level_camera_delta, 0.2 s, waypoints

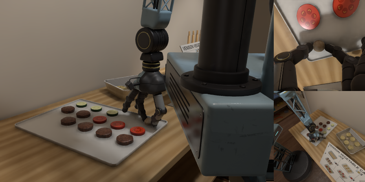R 50 368 833, 0 100 0, -59 0 81, 30, tips 0 -29 175, 30 111 168, 0 24 178, -30 113 167. Camera 398, 1 31 95, 100 -2 0

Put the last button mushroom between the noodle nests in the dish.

R499483507500495500485t500502500i500500500m500497499r500499501
